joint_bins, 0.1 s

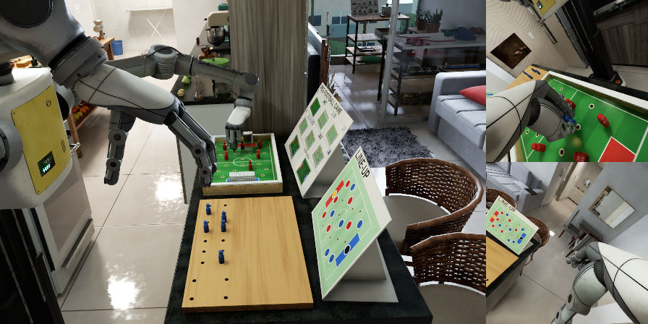R joints 10 117 16 112 107 -70 32, 519 -473 484, 0 0 -100, 100 0 0, 104, tips 9 -10 133, 25 112 135, 7 113 135, -11 113 131. L joints 65 71 -80 60 134 -89 -119, 573 530 63, 0 0 -100, 41 91 0, 6, tips 17 -40 134, 26 -64 135, 7 -61 135, -11 -46 62. Torso joints 918. Base. Camera 642 -943 730, -2 89 -45, 100 0 -5

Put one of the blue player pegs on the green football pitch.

128 128 128 128 128 128 128 255 128 128 128 128 128 128 128 128 128 128 128 128 127 127 128 126 128 128 127 0 128 128 128 128 128 128 128 128 128 128 128 128 128 128 128 128
